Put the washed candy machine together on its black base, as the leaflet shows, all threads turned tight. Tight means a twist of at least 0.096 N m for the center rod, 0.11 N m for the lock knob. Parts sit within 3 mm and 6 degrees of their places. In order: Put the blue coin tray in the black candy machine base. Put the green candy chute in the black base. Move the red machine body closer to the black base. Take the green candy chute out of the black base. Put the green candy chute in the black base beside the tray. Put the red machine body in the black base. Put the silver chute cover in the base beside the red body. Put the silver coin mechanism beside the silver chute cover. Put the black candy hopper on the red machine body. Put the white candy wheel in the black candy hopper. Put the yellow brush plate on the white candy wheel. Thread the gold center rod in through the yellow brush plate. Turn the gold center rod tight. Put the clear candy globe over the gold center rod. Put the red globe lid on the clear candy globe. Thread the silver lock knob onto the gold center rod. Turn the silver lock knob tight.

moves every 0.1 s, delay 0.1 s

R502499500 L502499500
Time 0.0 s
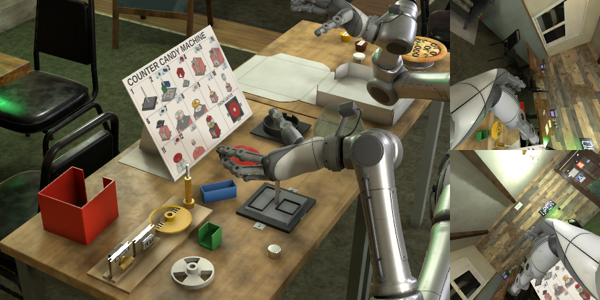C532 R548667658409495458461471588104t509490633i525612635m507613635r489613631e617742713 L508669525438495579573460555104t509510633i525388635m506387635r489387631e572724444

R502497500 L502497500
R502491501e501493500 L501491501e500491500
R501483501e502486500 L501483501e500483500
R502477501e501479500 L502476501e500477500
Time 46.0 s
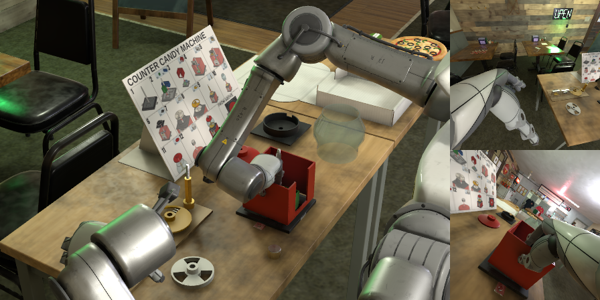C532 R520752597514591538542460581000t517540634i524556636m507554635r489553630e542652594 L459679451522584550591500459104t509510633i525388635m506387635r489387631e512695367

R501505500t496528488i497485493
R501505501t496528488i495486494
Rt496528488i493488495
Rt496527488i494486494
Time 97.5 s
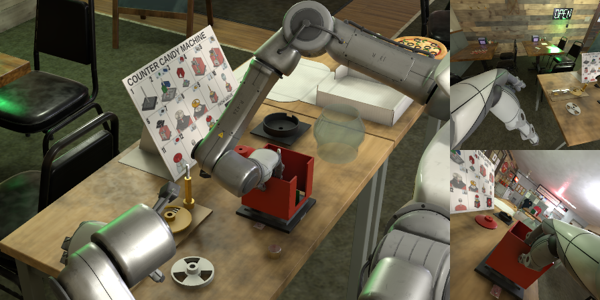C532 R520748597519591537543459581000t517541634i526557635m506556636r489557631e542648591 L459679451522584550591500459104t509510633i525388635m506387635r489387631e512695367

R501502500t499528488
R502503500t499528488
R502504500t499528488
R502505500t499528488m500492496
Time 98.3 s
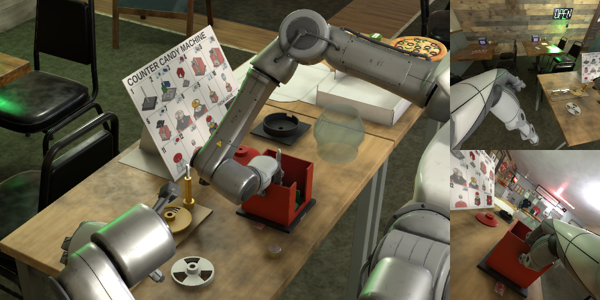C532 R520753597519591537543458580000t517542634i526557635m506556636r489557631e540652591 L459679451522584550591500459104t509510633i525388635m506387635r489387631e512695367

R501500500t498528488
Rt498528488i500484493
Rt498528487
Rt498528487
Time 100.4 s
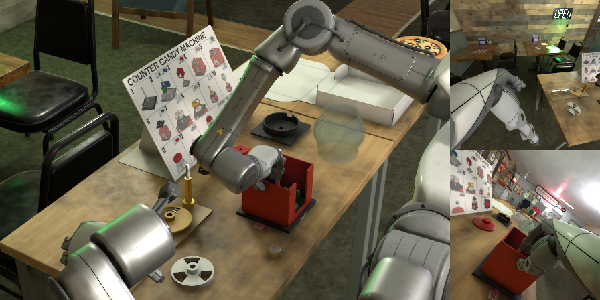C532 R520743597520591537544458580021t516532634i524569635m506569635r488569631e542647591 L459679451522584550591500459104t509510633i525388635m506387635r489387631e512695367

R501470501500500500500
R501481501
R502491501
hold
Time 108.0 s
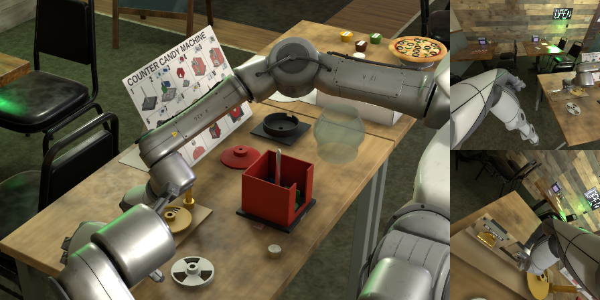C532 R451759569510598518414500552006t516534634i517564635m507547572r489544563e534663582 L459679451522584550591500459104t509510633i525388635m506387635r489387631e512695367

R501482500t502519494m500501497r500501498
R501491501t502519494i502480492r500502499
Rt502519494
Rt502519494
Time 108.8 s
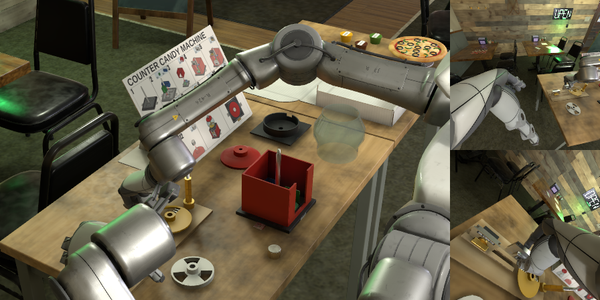C532 R451752569511598518414500552006t516534634i518564636m507548568r489547560e536658583 L459679451522584550591500459104t509510633i525388635m506387635r489387631e512695367

R515480505
R523473508
R533471511500501500500
R540472513
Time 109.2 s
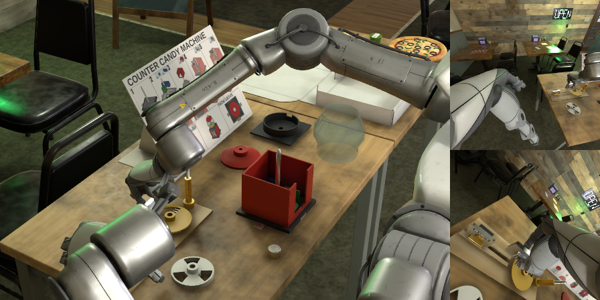C532 R456744571510598518414499552006t516534634i518564636m507548568r489547560e539649587 L459679451522584550591500459104t509510633i525388635m506387635r489387631e512695367

R546476515500501499500
R549480516500502499500
R550485516
R551489516
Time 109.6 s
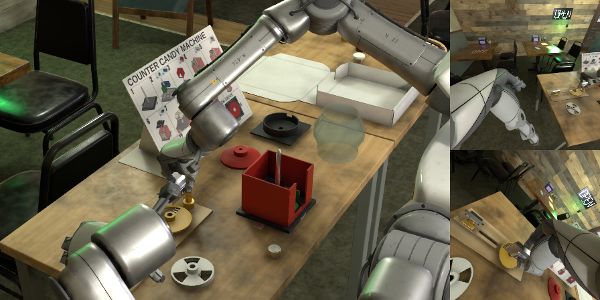C532 R475734577509598518415499553006t516534634i518564636m507548568r489547560e551635597 L459679451522584550591500459104t509510633i525388635m506387635r489387631e512695367

R551491517500502498500
R552493517
R553496517e530485517
R554497518501501499500
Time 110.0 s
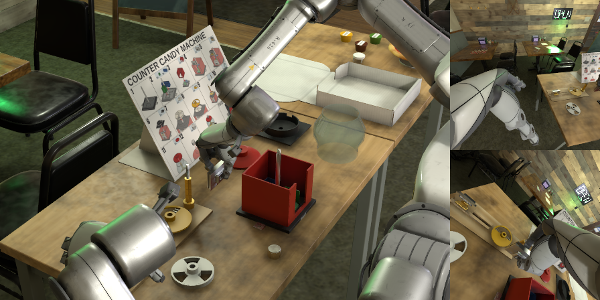C532 R496730585510598517416499555006t516534634i518564636m507548568r489547560e564626607 L459679451522584550591500459104t509510633i525388635m506387635r489387631e512695367

R554498518501502499500
R553499518500502499500
R552500517500502499500
R551501517
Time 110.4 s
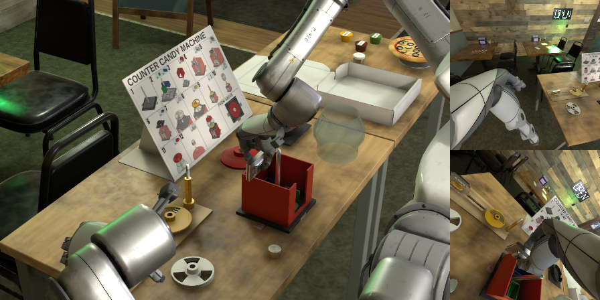C532 R518729592510598517417499556006t516534634i518564636m507548568r489547560e579621615 L459679451522584550591500459104t509510633i525388635m506387635r489387631e512695367

R547502515e532498514
R542505513500501499500
R531509510
R521512507
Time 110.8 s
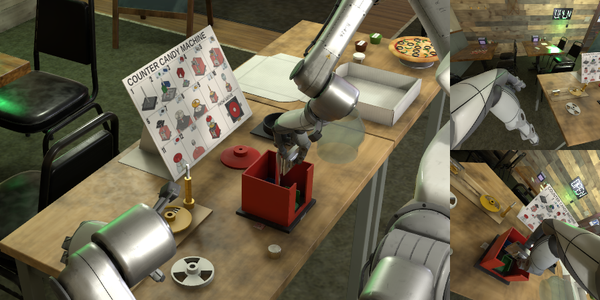C532 R538731599511598517418499557006t516534634i518564636m507548568r489547560e594620622 L459679451522584550591500459104t509510633i525388635m506387635r489387631e512695367

R511511504
R505509501
R502505500
R501501500500501500500
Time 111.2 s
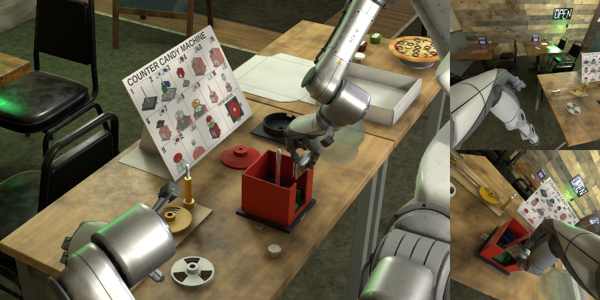C532 R543736601511598517418499557006t516534634i518564636m507548568r489547560e596624625 L459679451522584550591500459104t509510633i525388635m506387635r489387631e512695367

hold
hold
R502500501500499500500
R502500502
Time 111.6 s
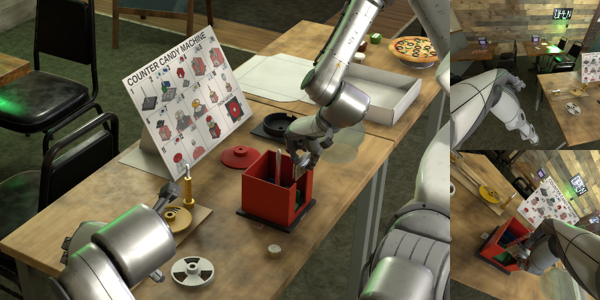C532 R543736601512598517419500558006t516534634i518564636m507548568r489547560e595624625 L459679451522584550591500459104t509510633i525388635m506387635r489387631e512695367

R501501502500499500500t504520494
R501502502500499500500
R501504501
R502505500
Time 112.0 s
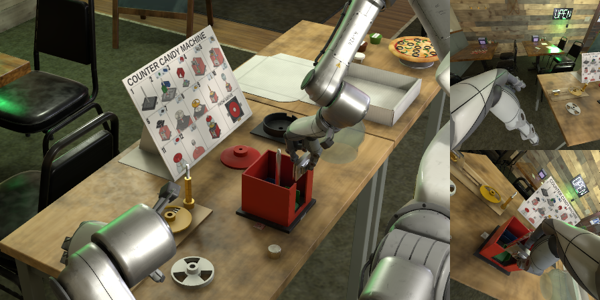C532 R543737601512598517418500557006t516534634i518564636m507548568r489547560e595625626 L459679451522584550591500459104t509510633i525388635m506387635r489387631e512695367

R502507500
R501508500
R501509500t505519494
R501511500t505519494
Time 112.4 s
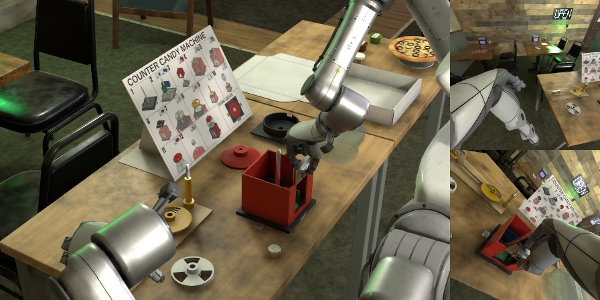C532 R543740601512598517418500557006t516534634i518564636m507548568r489547560e594627626 L459679451522584550591500459104t509510633i525388635m506387635r489387631e512695367

R501513500t505520494i502481493
R501514500t505520494e487510500
R501514501t505520494
R501515501t505520494
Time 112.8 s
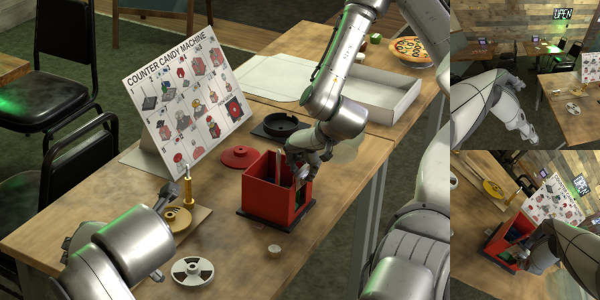C532 R543746601512598517418500557007t516534634i517564636m507548568r489547560e589631627 L459679451522584550591500459104t509510633i525388635m506387635r489387631e512695367

R501515500t505520494
R501515500t505520494
R501514500t505520494
R501514501t505520493
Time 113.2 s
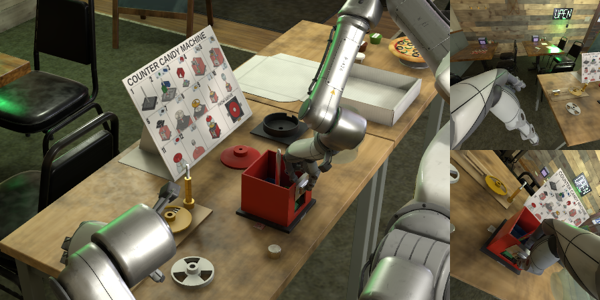C532 R543752601512598517418500557006t516534634i517564636m507548568r489547560e585637628 L459679451522584550591500459104t509510633i525388635m506387635r489387631e512695367

R501514501t505520493
R502514500501500500500t505520493
R501512500t505519494
R501510500t505519494
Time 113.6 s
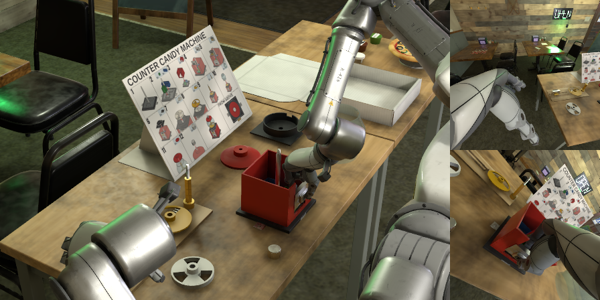C532 R543759601512598518418500557006t516534634i517564636m507548568r489547560e581642629 L459679451522584550591500459104t509510633i525388635m506387635r489387631e512695367

R501508500t505519494
R501506501t505519494
R501504501t505519494
R501503501t505520494
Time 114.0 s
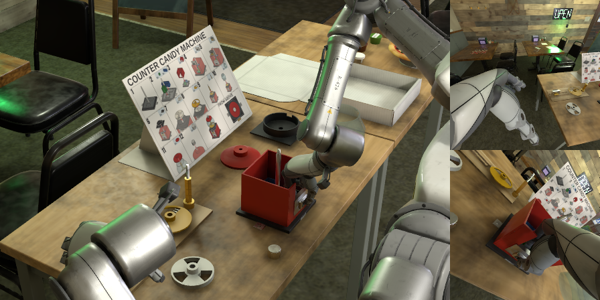C532 R543763601512598518417500556006t516534634i517564636m507548568r489547560e579646629 L459679451522584550591500459104t509510633i525388635m506387635r489387631e512695367

R501502500t505520494
Rt505520494
Rt505520494
Rt505520493
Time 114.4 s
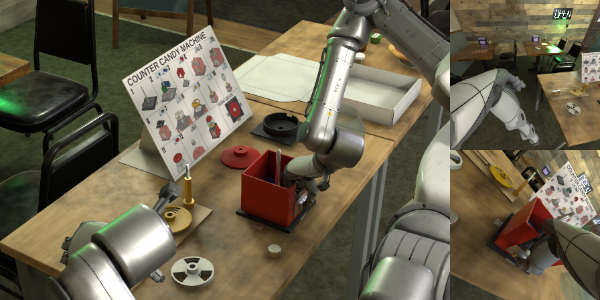C532 R543763601512598518418500557007t516533634i517564636m507548568r489547560e579647629 L459679451522584550591500459104t509510633i525388635m506387635r489387631e512695367

Rt504515496i502486495
Rt502505499i501495499
R501499501t500499500i500501500
hold
R502499500i500501500
R502498500t500499500
Rt499497500i499503500
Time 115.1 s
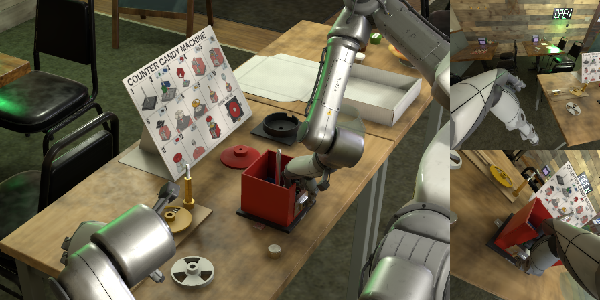C532 R543763601512598518418500557010t515531634i517566636m507548568r489547560e579647629 L459679451522584550591500459104t509510633i525388635m506387635r489387631e512695367

R501498500t499493500i499508499m500499503r500498503
R501497500t499492499i499510499m500497505r500497507
R501493500t499496500m500499507r500497507
R502487500t500499500i500503500m500500504r500499507
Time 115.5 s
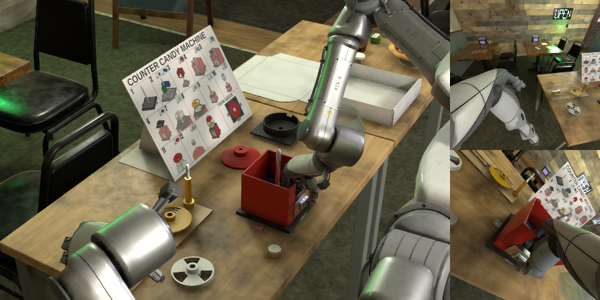C532 R543762601512598518418500557020t514525634i516575635m507546572r489544565e580646629 L459679451522584550591500459104t509510633i525388635m506387635r489387631e512695367

R501475500t500501500m500501506e511476497
R501465500t500501500m500500502r500500503e516467494
R501457500m500500502e524462493
R501452500m500500502e530460493
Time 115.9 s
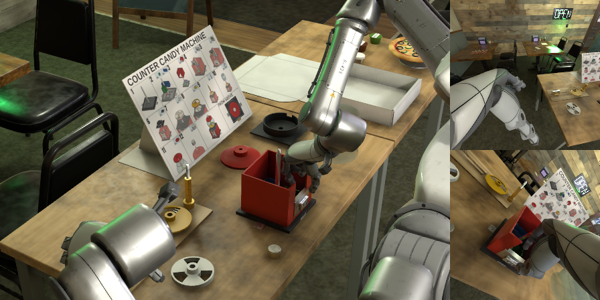C532 R543751601512598518418499557021t514525634i516576635m507547577r489544570e584637628 L459679451522584550591500459104t509510633i525388635m506387635r489387631e512695367

R502451500r500500501e534462492
R502453500m499500502e534467491
R501464500m499501502e527477493
R500476501e517486496
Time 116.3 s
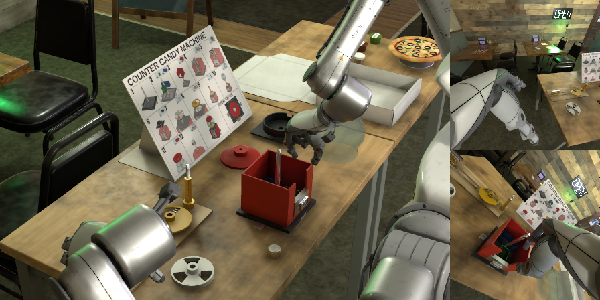C532 R543730601511598518418499557020t514525634i516576635m507547579r489544571e599621624 L459679451522584550591500459104t509510633i525388635m506387635r489387631e512695367

R500489501e508493499
Re501498500
hold
hold
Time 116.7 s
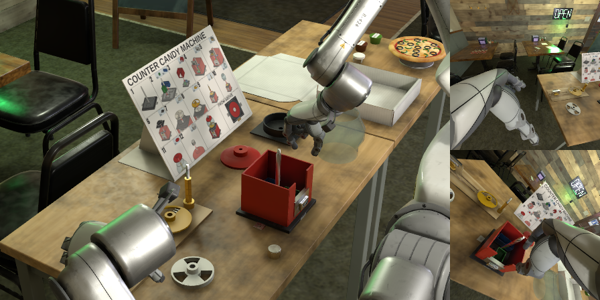C532 R543726601512598518418500557021t514525634i516576635m506547580r489544571e603617623 L459679451522584550591500459104t509510633i525388635m506387635r489387631e512695367

hold
Rt499496501i500505501m500500504r500499501
Rt498486502i501515502m499501520r500498514
Rt496474501i503526501m499523545r499508539
Rt495471498i505528499m499557549r498548557
Rt497478497i505517499m501556533r499567544
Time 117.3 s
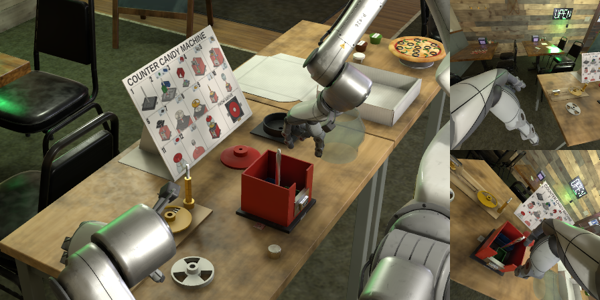C532 R543726601512598518418500557043t512512636i518592637m505549603r489541588e603617623 L459679451522584550591500459104t509510633i525388635m506387635r489387631e512695367

Ri506510498m501538510r501558519
Rm501519500r501524501
Ri502503499r501511498
R501499500t500503501i500501500m500497500r500501499
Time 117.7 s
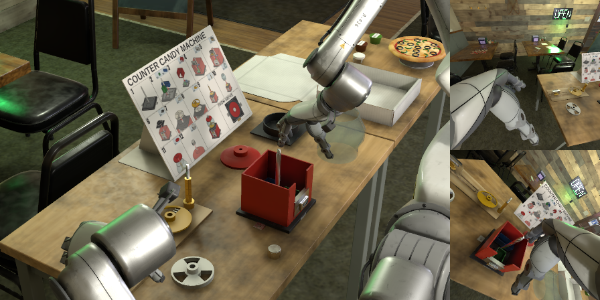C532 R543726601512598518418500557102t509490633i524610636m506607636r489608632e603617623 L459679451522584550591500459104t509510633i525388635m506387635r489387631e512695367

R497499498499499501500t501507501i500497500m500490500r500497499
R490499495498499501500t502510501i500493500m500488500r500491500
R480500491497500502500t502511500i500491500m500490500r500490500
R470500487496500503500t502509500i500490500m500490500r500489500
